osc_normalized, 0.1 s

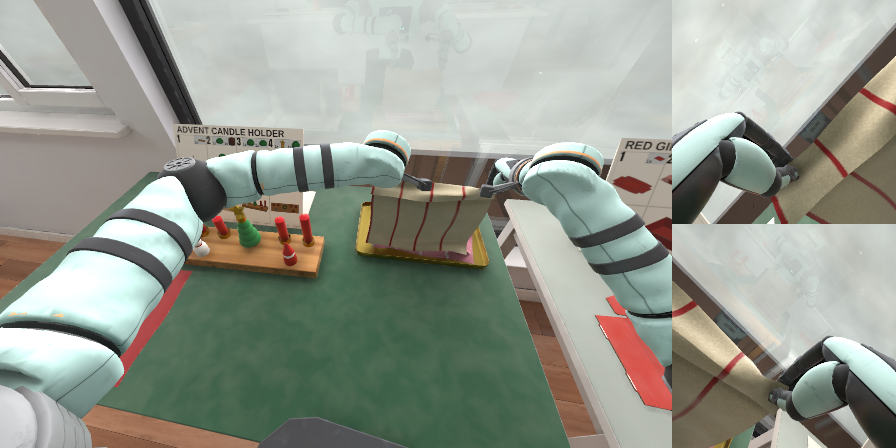R 660 -183 227, 29 1 -96, 96 4 29, 0, tips 13 37 102, 14 48 105, 3 47 104. L 650 41 227, 28 1 -96, -96 -3 -28, 0, tips 11 -37 102, 14 -48 105, 4 -47 104. Base. Head 15 38. Camera 155 22 588, 66 21 -72, 26 -97 -4

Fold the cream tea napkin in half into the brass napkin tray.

[-0.026, 0.001, 0.055, 0.004, -0.013, 0.000, 1.00, 0.000, 0.000, 0.000, 0.000, 0.000, 0.000, 0.000, 0.000, 0.000, -0.026, 0.003, 0.056, 0.004, -0.012, 0.006, 1.00, 0.000, 0.000, 0.000, 0.000, 0.000, 0.000, 0.000, 0.000, 0.000, 0.000, 0.000, 0.000, 0.000, 0.000]
